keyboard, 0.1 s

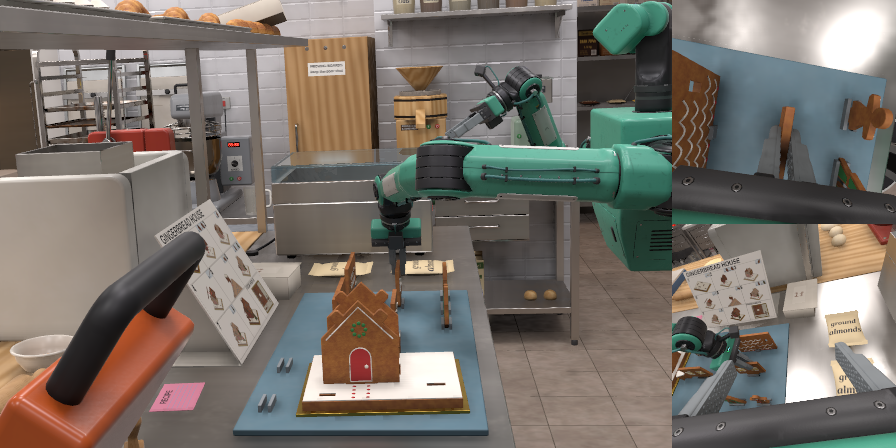R 284 199 2150, -84 53 -12, -6 13 99, 110. L 120 485 1948, 4 95 32, 99 0 -11, 8. Base. Camera 582, -1 19 98, 100 5 0

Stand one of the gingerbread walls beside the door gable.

L> r6 x8
